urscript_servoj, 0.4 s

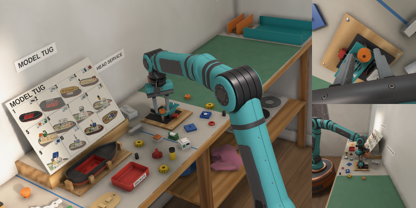R joints -1 18 86 0 75 19, 832 14 73, 0 0 -100, 30 95 0, 37. Camera -713 708 1051, 80 -35 -49, -46 -88 -12
servoj([-0.0193, 0.3112, 1.5084, -0.0028, 1.3154, 0.3263])
rq_move(168)

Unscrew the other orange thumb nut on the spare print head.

servoj([-0.0200, 0.3140, 1.5182, -0.0019, 1.3055, 0.4204])
